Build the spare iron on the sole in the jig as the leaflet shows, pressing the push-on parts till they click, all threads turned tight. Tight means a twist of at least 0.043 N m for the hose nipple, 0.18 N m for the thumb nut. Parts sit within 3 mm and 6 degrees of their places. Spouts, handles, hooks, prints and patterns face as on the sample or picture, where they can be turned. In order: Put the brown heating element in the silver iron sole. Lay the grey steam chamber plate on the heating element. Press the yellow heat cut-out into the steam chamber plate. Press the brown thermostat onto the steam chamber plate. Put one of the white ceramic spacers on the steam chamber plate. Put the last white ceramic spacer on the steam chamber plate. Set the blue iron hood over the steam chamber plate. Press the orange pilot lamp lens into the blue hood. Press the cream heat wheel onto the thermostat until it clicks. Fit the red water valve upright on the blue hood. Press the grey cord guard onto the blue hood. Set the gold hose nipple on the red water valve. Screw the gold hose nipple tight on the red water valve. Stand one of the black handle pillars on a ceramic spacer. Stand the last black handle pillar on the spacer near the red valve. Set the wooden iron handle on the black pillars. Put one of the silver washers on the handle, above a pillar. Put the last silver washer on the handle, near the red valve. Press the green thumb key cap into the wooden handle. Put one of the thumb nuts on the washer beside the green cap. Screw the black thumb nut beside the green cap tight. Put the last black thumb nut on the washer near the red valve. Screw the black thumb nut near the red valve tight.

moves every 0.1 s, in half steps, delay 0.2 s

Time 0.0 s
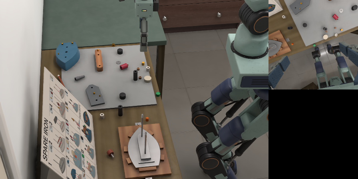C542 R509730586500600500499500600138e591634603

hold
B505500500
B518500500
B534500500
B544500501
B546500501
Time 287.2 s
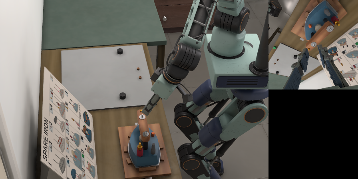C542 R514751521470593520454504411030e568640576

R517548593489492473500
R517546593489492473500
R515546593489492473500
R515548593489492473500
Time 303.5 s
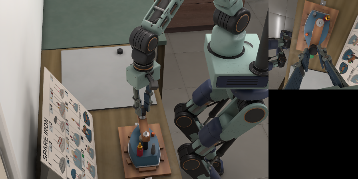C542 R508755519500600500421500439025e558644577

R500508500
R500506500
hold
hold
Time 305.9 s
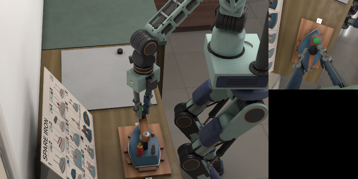C542 R508757519500600499586500551025e573646561

R500500500502600498500
R500500500502600498500
R500500500502604500500
R500500500500596500500
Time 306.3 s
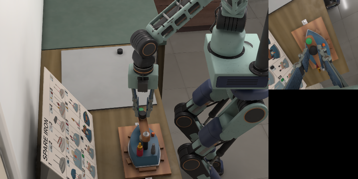C542 R508757519500600500597500476025e577649556

R500500500500560500500
hold
R500500500500504500500
hold
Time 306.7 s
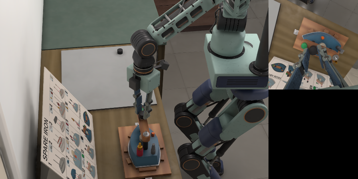C542 R508757519500600500570500429025e579650553

hold
R500500500500500500510
R500500500500500500508
hold
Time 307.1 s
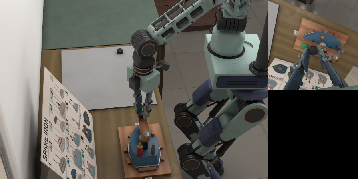C542 R508757519500600500569500428025e579650553

hold
R500500500500492500500
R500500500500456500500
R498500500500418500500
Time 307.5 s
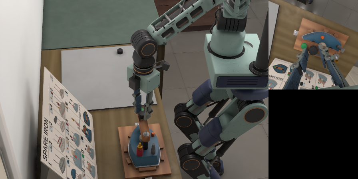C542 R508757519500600500570500429033e579650553

R498500500500398500500e484488520
R500500500498394500500
R502500500498392500500
R500500500500394500500
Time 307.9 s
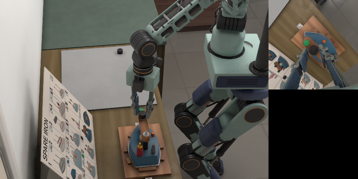C542 R507757519500600500598500481033e575648558

R500500500500396502500
R500500500498394500500
R500498500498396500500
R500500500500396500500
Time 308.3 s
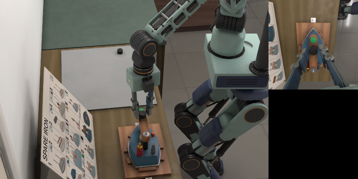C542 R508757519500600500582500557033e571646563

R502500500500394500500e487498513
R500500500500396500500
R500500500500394500500
R498500500500394500500
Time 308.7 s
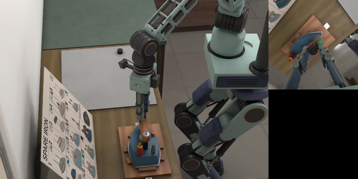C542 R508757519500600500518500598033e568645566

R500500500498396500500
R500500500498394500500
R500500500500396502500
R500500500500394502500
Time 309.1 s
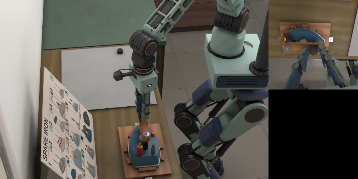C542 R508757519500600500442501582033e564644570

R500500500500394500500
R500500500500396500500e487500511
R500500500500394500500
R500500500498394500500
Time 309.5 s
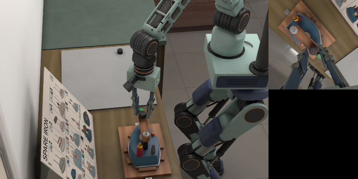C542 R507757519500600500401500516033e561644574

R498500500498394500500
R500500500500394500500
R502500500500396500500
R500500500500394500500
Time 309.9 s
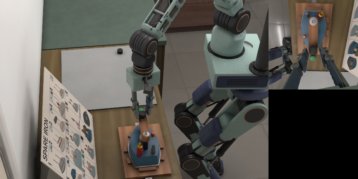C542 R507757519500600499419500441033e557644577

R500500500498394502500e489500511
R500500500498402500500
R502500500500440500500
R498500500500480500500
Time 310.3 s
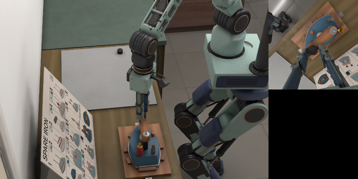C542 R508757519500600499485499401033e554644580

R500500500
hold
R500500500500500500483
hold
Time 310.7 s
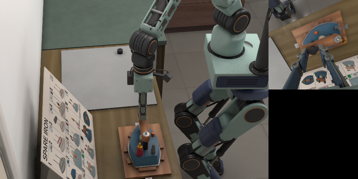C542 R507757519500600499502499400033e553645580

hold
hold
hold
hold
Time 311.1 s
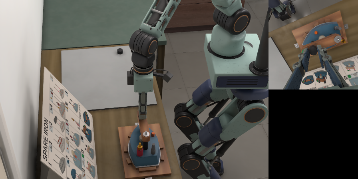C542 R507757519500600499503499400025e553645580

R500500500500508500500
R500500500500544500500
R500500500500584500500
R500500500502602500500
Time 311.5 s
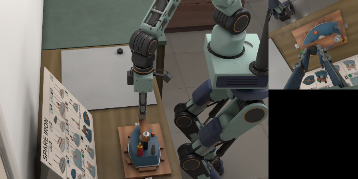C542 R507757519500600499489499401025e554644580

R500500500502604498500
R500500500500606498500
R500500500502606500500
R500500500502606500500
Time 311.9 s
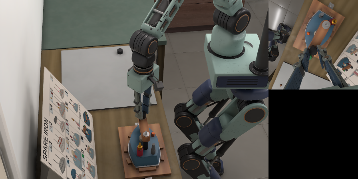C542 R507757519500600499423499437025e557644577

R500500500500606498500e518500480
R500500500500606498500
R500500500502606498500
R500500500502606498500
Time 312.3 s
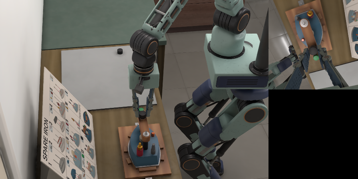C542 R508757519500600499401500511025e561644573

R500500500500608498500
R500500500500606500500
R500500500500604500500
R500500500500606500500
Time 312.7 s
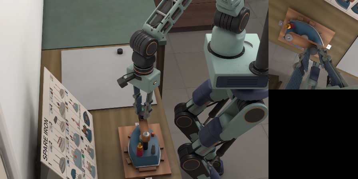C542 R508757519500600500438500578025e564644570

R500500500500604498500
R500500500500606498500e520506480
R500500500500604500500
R500500500500608500500
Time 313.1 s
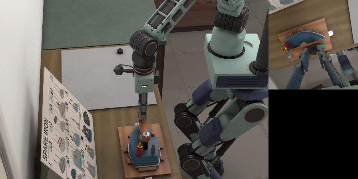C542 R508757519501600500511500599025e568645566

R500500500500608500500
R500500500502606500500
R500500500502606500500
R500500500500606500500
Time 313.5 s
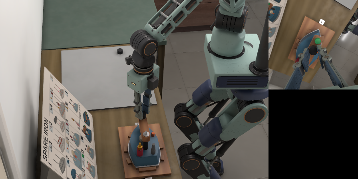C542 R508757519500600499579500561025e572646563

R500500500500604498500
R500500500500604498500e521512472
R500500500502606498500
R500500500502606498500
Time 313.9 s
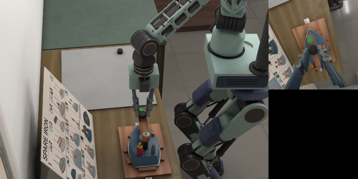C542 R508757519500600499599500487025e576648558

R500500500500598500500
R500500500500562500500
R500500500500522500500
hold
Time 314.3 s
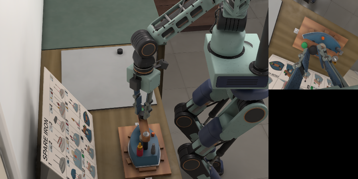C542 R508757519500600499571500429025e580650553

hold
R500500500500500500510
R500500500500500500508
hold
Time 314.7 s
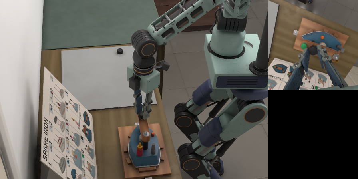C542 R508757519500600499570499428027e580650553

hold
R500500500500492500500
R500500500500456500500
R500500500500416500500
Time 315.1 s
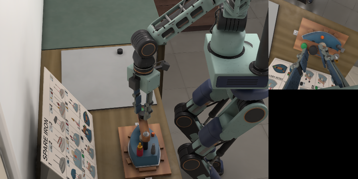C542 R508757519500600499571499430033e579650553

R500498500500398500500
R500498500500394500500
R500500500500394500500
R498500500498396500500
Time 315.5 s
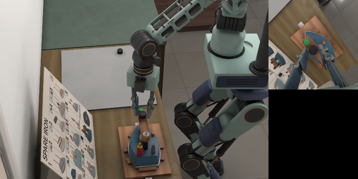C542 R508757519500600500600500492033e575648558

R498500500498396500500e486492519
R500500502500396500500
R502500500500396502500
R500500500498396500500
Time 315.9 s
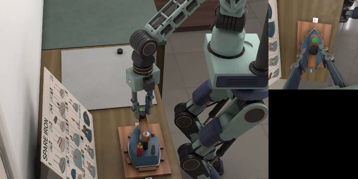C542 R508757519500600500576500565033e571646562

R500500500500394500500
R500500500500396500500
R500500500500394500500
R500500500500394500500
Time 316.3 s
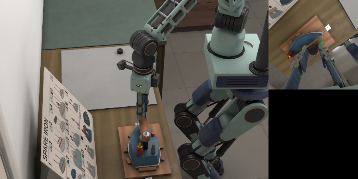C542 R508757519500600500508500600033e567645567

R500500500498394500500
R500500500498396500500e489498513
R500500500500392500500
R500500500500394502500
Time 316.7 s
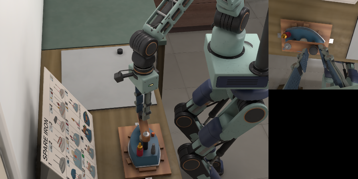C542 R507757519500600499434501576033e564644570

R498500500500394502500
R500498500500396500500
R500500500500396500500
R500500500498396500500
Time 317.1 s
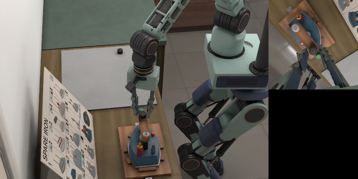C542 R508757519500600500400500506033e561644573

R500500500498394500500
R500500500500396500500
R500500500500394500500
R500500500500396500500e489500511
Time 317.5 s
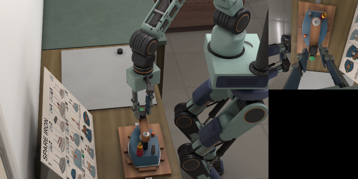C542 R508757519500600500425500433033e557644577

R500500500498394502500
R502500500498400502500
R500500502500438500500
hold
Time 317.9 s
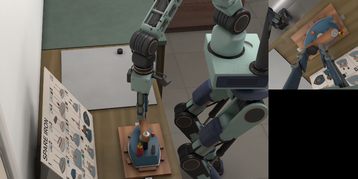C542 R508757519500600499492499400033e554644580

R500502498500496500500
hold
R500500500
R500500500500502500483
hold
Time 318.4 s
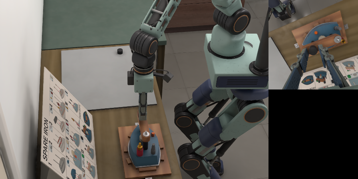C542 R508757519500600499503499400033e553645580

hold
hold
hold
hold
